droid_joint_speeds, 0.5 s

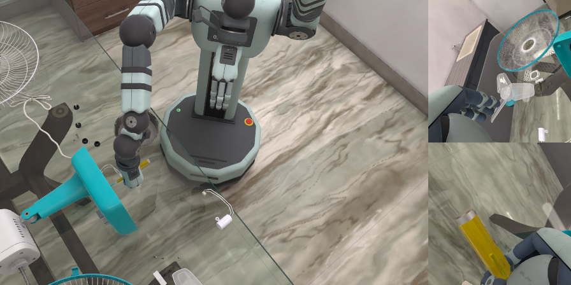R joints 116 6 13 68 22 -42 -65, 577 -243 55, -33 -47 -82, 59 57 -57, 0, tips 14 33 103, 15 40 103, 5 39 52, -9 36 47. L joints 157 -3 63 73 72 -36 -15, 484 -17 423, 0 0 -100, -100 0 0, 81, tips 13 10 103, 18 -89 104, 3 -89 105, -11 -90 102. Torso joints 637. Camera 1059 -27 1133, -51 3 -86, -13 99 11

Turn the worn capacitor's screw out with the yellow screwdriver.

[0.19, 0.56, 0.16, 0.58, -0.38, 0.75, -0.01, 1.00, 0.000, 0.000, 0.000, 0.000, 0.000, 0.000, 0.000, 0.000, 0.000, 0.000, 0.000, 0.000, 0.00, 0.00, 0.00, 0.00, 0.00, 0.00, 0.00, 0.00, 0.000, 0.000, 0.000, 0.000, 0.000, 0.000, 0.000, 0.000, 0.000, 0.000, 0.000, 0.000, 0.000]
